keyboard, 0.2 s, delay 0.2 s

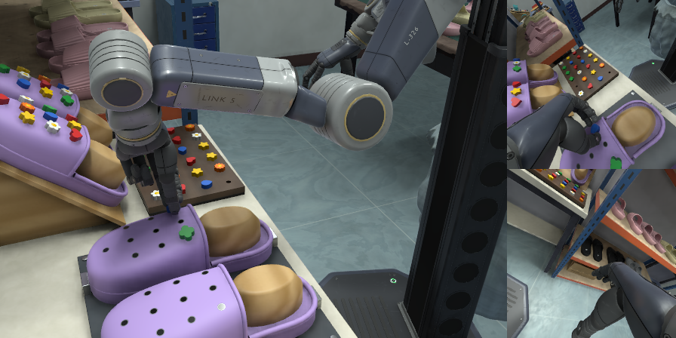R 201 511 1245, 0 100 0, -100 0 -9, 96, tips 15 -12 123, 21 106 124, 4 106 125, -13 107 122, -28 104 102. L -113 423 623, 22 96 -18, 24 -23 -94, 18, tips 15 -30 125, 24 -63 126, 6 -63 126, -10 -41 61, -22 -40 56. Base. Camera 523, 0 51 86, 100 -1 0

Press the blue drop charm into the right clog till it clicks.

L> x18 thumb 1 -8 -4 index -1 3 -2 middle 0 2 -3 ring 0 0 -3 little 0 0 -3
